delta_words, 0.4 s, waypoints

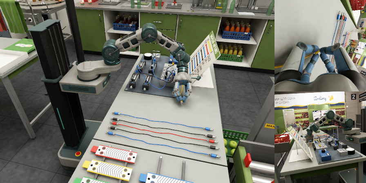R 255 693 880, -8 64 -76, -75 -54 -38, 12, tips 0 -20 156, 11 0 153, 0 12 153, -19 0 156. Base. Camera 1584, 0 59 81, 100 1 0

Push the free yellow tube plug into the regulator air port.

R up 20 tipnear 1 close 1t500502499i502500501m500502502r505500499 B500500500
